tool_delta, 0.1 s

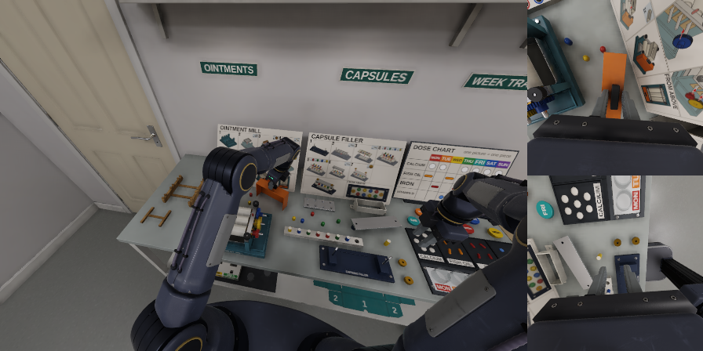R 491 533 273, -1 100 0, -18 0 -98, 31. L 41 595 561, -20 97 14, 58 0 81, 24. Base. Camera 706, 0 69 72, 100 0 0

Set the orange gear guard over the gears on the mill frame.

R500500500 L500500500500500500476 B500500500
